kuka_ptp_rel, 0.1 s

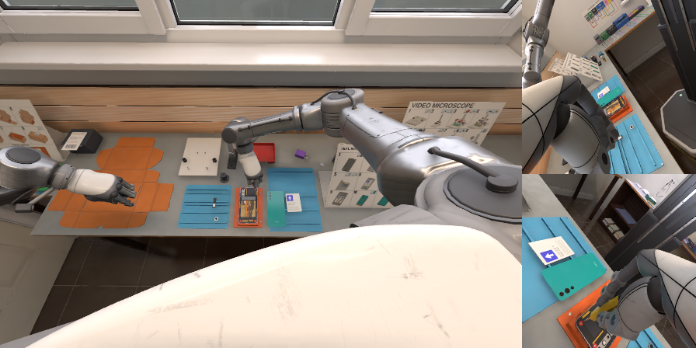R joints 59 30 -83 84 101 -87 -124, 488 -113 113, -4 5 -100, -100 -8 3, 4, tips 17 38 134, 26 58 135, 8 58 135, -11 38 70. L joints 53 79 -88 96 -38 57 67, 451 301 272, -6 -16 -98, 31 94 -17, 0, tips 23 -48 87, 19 -52 135, 6 -47 80, -11 -44 71. Torso joints 911. Base. Head -18 60. Camera 120 -18 829, 47 -16 -87, -31 -95 0

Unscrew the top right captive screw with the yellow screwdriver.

R: PTP_REL {A1 1.09, A2 -1.14, A3 -2.55, A4 1.81, A5 -3.75, A6 -2.39, A7 -6.83}
R: GRIP(0.0)
